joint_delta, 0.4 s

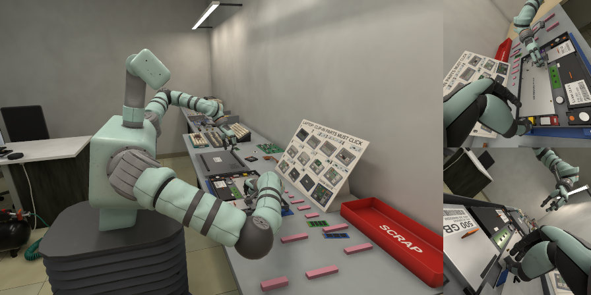R joints 64 44 -59 98 122 -47 -45, 471 21 33, 4 41 -91, -12 91 40, 9, tips 12 31 103, 18 53 105, 3 53 105. L joints 106 99 -95 124 125 -48 -4, 454 249 163, 1 0 -100, -57 82 0, 16, tips 13 -19 104, 13 -59 105, 5 -37 63. Torso joints 179. Base. Camera 169 -792 534, 22 92 -32, 97 -24 -3

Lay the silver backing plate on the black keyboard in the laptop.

R523546498552480513566516t501483503i500500500m500501500 L479526492476460519543501t500500500i500500500m500500500 B500500500
